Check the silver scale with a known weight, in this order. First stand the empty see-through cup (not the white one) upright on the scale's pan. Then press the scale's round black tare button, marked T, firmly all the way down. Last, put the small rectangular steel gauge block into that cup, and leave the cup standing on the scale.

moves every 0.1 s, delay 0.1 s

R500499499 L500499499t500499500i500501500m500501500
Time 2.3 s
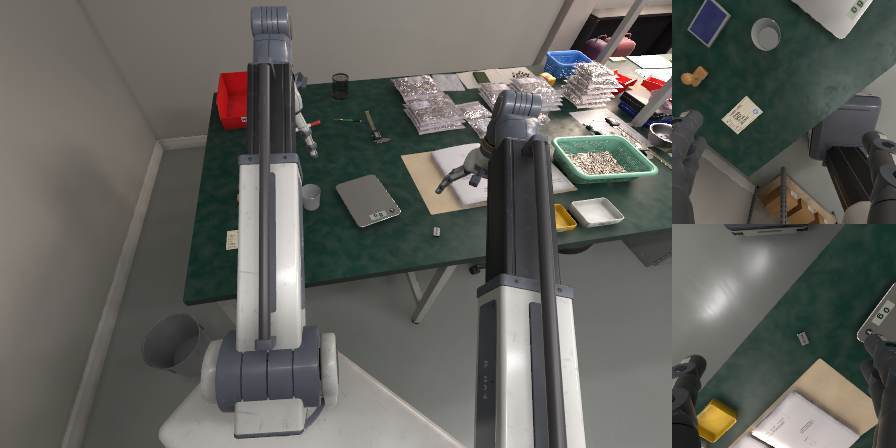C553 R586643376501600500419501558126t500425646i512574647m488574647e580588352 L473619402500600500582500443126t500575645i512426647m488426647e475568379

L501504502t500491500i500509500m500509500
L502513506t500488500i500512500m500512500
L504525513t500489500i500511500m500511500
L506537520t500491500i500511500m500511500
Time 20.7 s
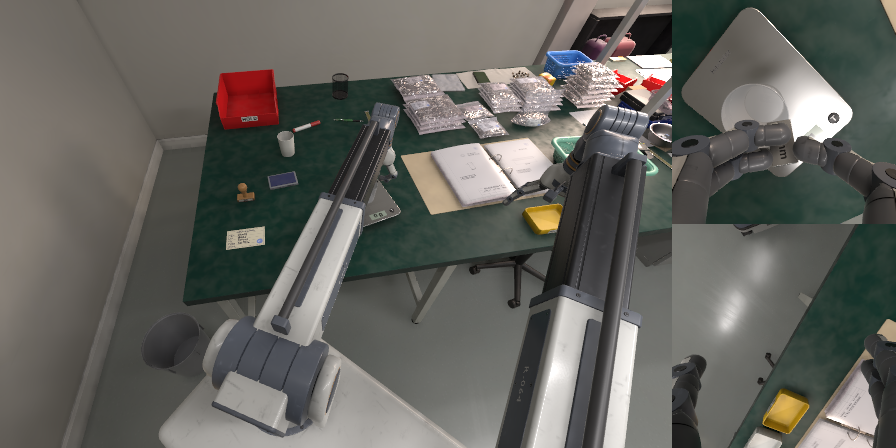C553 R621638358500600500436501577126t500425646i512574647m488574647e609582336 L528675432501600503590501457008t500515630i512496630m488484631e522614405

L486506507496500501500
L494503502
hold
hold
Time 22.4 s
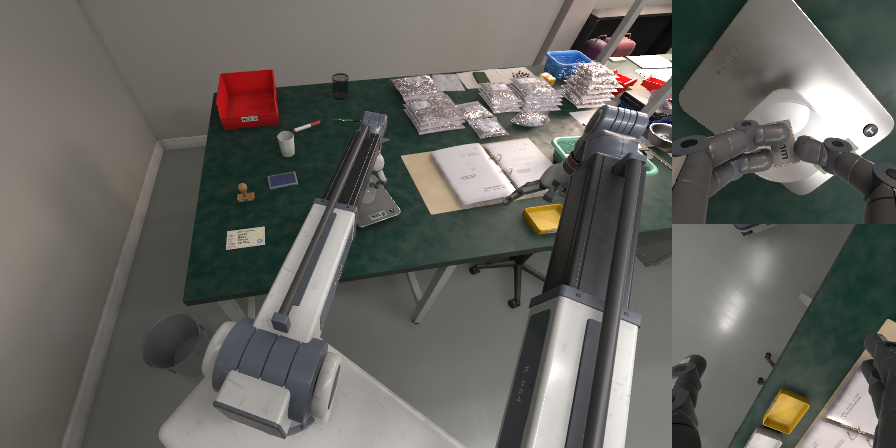C553 R623643362500600500436501577126t500425646i512574647m488574647e611587341 L529692437500600500590500457008t500516630i512496629m488485630e522629413

Lt500501500i500500501m500501500
Lt500502500i500498501m500499500
Lt500503500i500496501m500497500
Lt500505500i500495500m500495500
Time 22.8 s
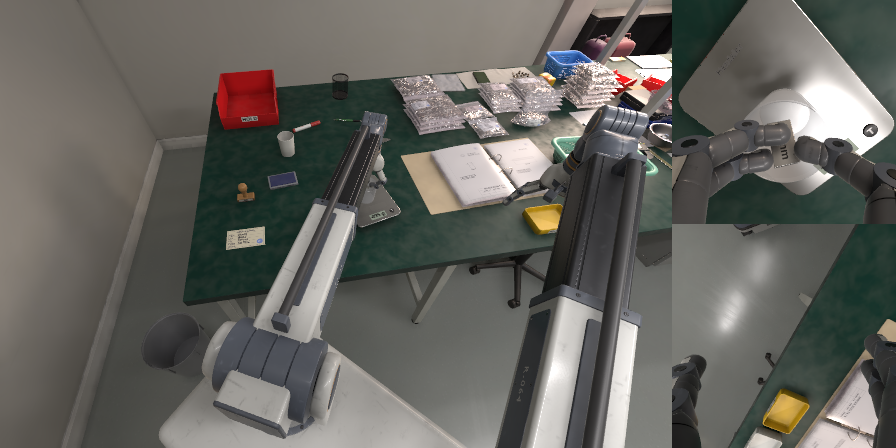C553 R623643362500600500436501577126t500425646i512574647m488574647e611587341 L529692437500600500590500457009t500517630i512496630m488485630e522629413

Lt500509501i500486501m500490501
Lt500509501i500481501m500489501
Lt500508501i500482501m500489502
Li500492501m500490502
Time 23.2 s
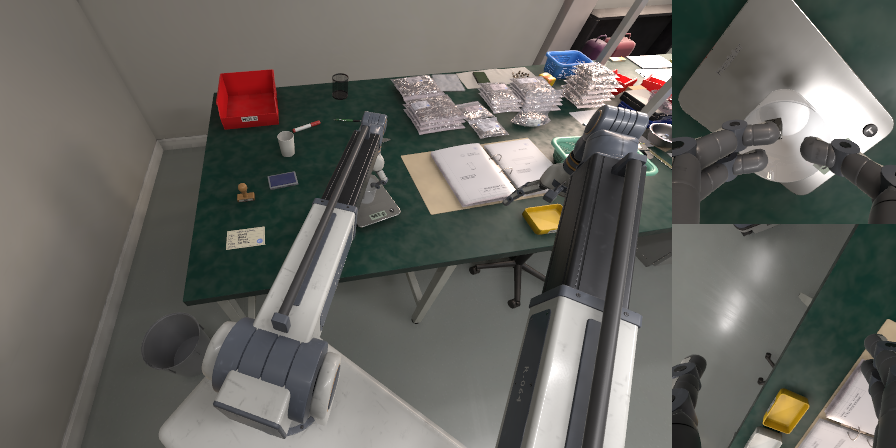C553 R623643362500600500436501577126t500425646i512574647m488574647e611587341 L529692438500600500590500457027t500523629i512480630m488477629e522629413

Li500496501m500492502
L499496499
L499488499t500498501i500501501m500502502
L496474499500499500500m500504501
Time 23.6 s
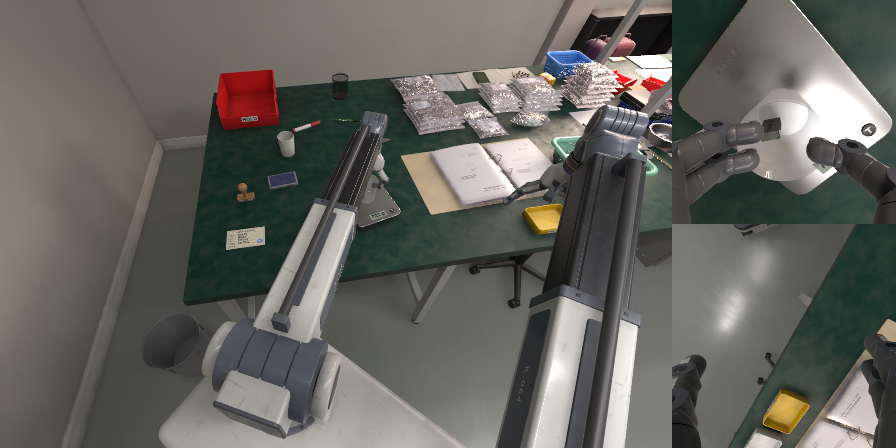C553 R623643362500600500436501577126t500425646i512574647m488574647e611587341 L529690438500600500590500457035t500526630i512477631m488472631e522628413

L490460497500498500500t500496500i500502500m500505500
L479455495500497500500t500499499m500501499
L467458492500495500500t500498499i500502499m500501499
L461463491500494500500t500499500i500501500m500503500
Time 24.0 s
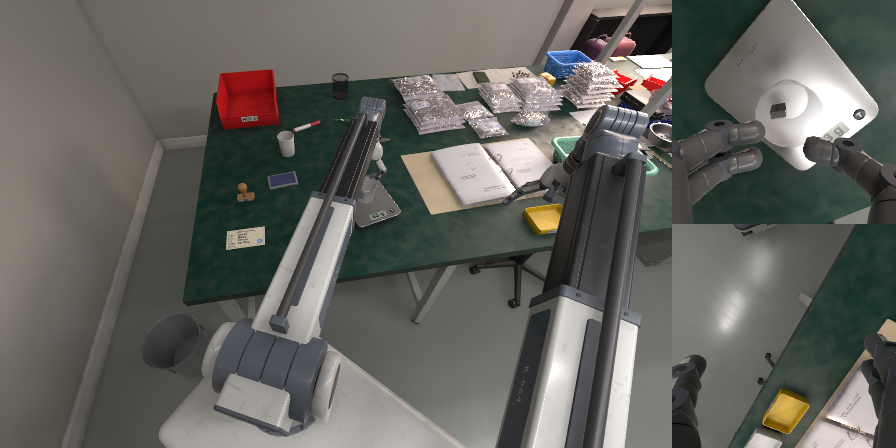C553 R621638358500600500436501577126t500425646i512574647m488574647e609582336 L521671432500600500592500460028t500523629i512478631m488476631e513609407

L459467491500493500500t500500499i500502499m500502499
L465472492500494500500t500498499i500503499m500504499
L474479493499496500500t500500501i500499500m500501500
L484487496499498501500t500500501
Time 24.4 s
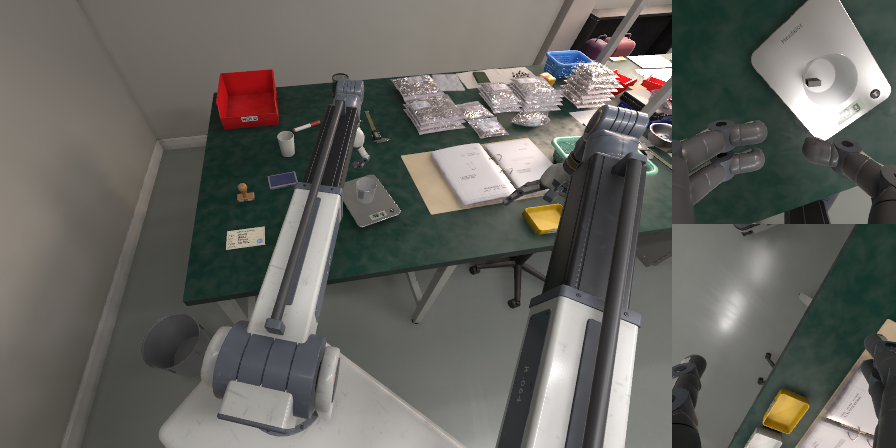C553 R623643362500600500436501577126t500425646i512574647m488574647e611587341 L507663433500600500595500469024t500521629i512481630m488479630e503605408

L493493498500499501500
hold
hold
L500499499
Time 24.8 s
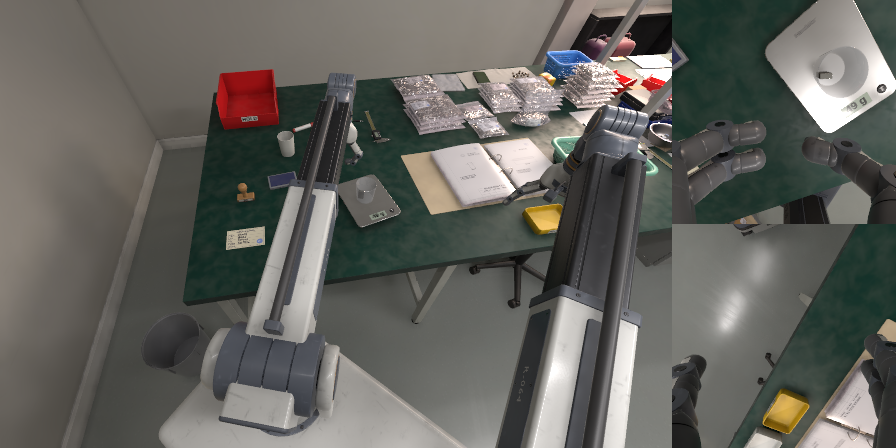C553 R623643362500600500436501577126t500425646i512574647m488574647e611587341 L505662432500600500595500470026t500522630i512479630m488479630e502604407

hold
hold
L500499499
hold
hold
hold
L499499498
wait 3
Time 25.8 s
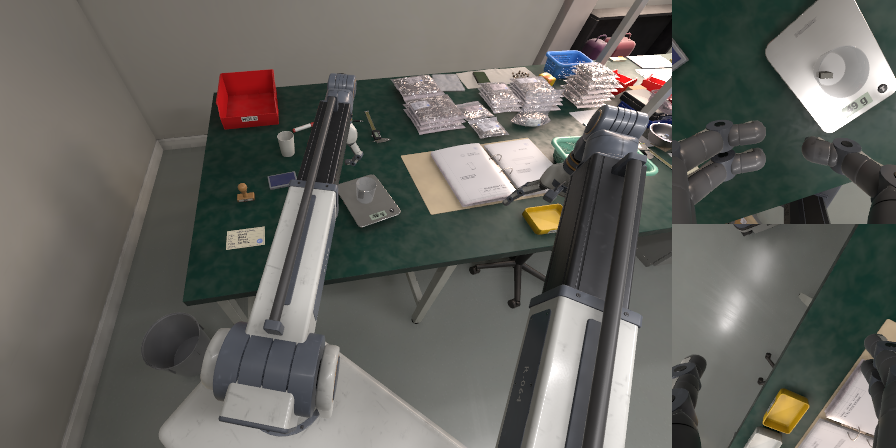C553 R623643362500600500436501577126t500425646i512574647m488574647e611587340 L505662432500600500595500470026t500522630i512479630m488479630e502604407

hold
hold
hold
hold
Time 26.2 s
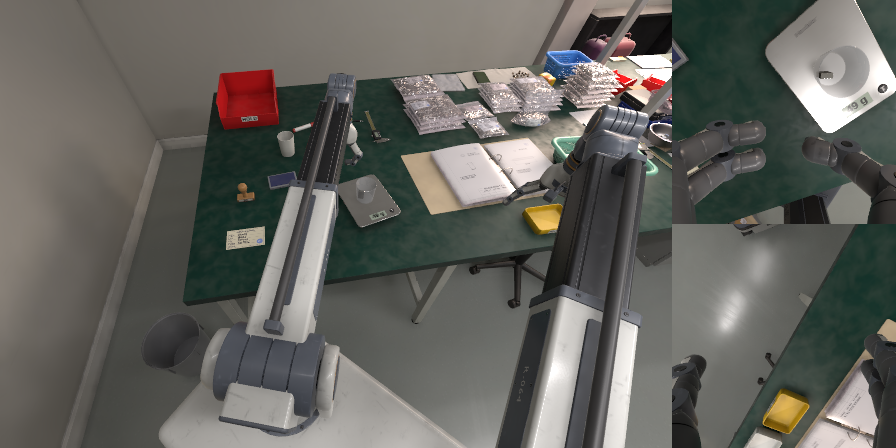C553 R623643362500600500436501577126t500425646i512574647m488574647e611587341 L505662432500600500595500470026t500522630i512479630m488479630e502604407

hold
hold
hold
hold
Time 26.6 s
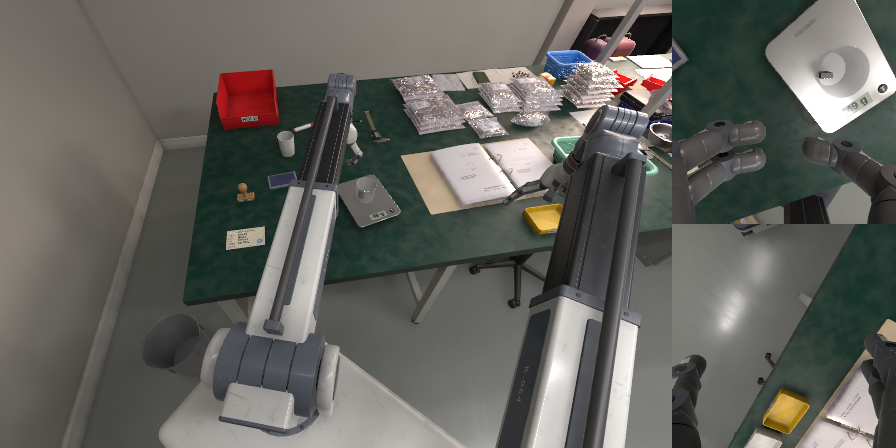C553 R623643362500600500436501577126t500425646i512574647m488574647e611587341 L505662432500600500595500470026t500522630i512479630m488479630e502604407

done
